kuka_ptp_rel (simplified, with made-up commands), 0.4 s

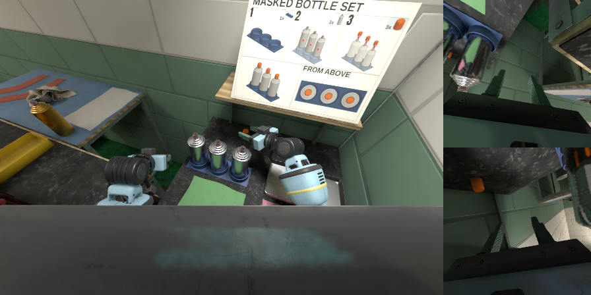R joints 22 10 -14 99 42 -48 -26, 558 -111 160, 74 57 -37, -60 80 3, 58. L joints 6 2 -5 132 -2 -87 4, 421 235 155, 70 0 -72, 0 100 0, 50. Torso joints 519. Base. Camera 84 0 638, 63 0 -78, 0 -100 0

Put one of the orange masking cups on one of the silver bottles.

R: PTP_REL {A1 6.80, A2 -5.27, A3 1.25, A4 -13.46, A5 -15.92, A6 -3.02, A7 9.29}
